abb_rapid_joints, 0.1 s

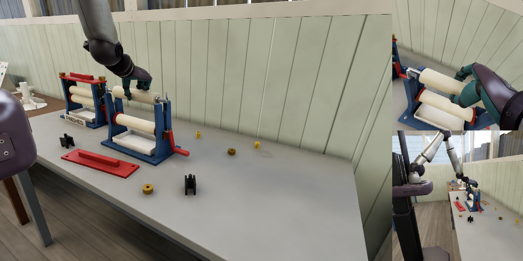R joints -15 43 5 115 1 -34 20, 569 208 218, 24 35 -91, 97 0 26, 37, tips 15 20 124, 24 72 125, 7 73 125, -10 42 56, -22 42 51. Torso joints 827. Base. Camera 54 -357 397, 79 47 -40, 52 -85 2
MoveAbsJ [-15.0,43.4,4.8,115.2,1.2,-34.0,19.7], vmax, fine, tool0;
g_MoveTo 37.3;
Set_thumb [15.0,20.3,124.5];
Set_index [24.0,72.4,125.2];
Set_middle [6.7,72.7,125.4];
Set_ring [-10.2,42.5,55.8];
Set_little [-22.1,41.6,50.6];
Set_torso [827.4];
Set_base [0.0,0.0,0.0];

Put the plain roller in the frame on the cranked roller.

MoveAbsJ [-15.3,46.0,4.5,114.5,1.4,-36.2,19.3], vmax, fine, tool0;
g_MoveTo 22.4;
Set_thumb [18.2,50.5,115.3];
Set_index [21.6,56.6,121.4];
Set_middle [6.0,57.7,120.4];
Set_ring [-10.3,43.1,55.7];
Set_little [-21.4,41.8,51.3];
Set_base [0.1,0.2,0.0];
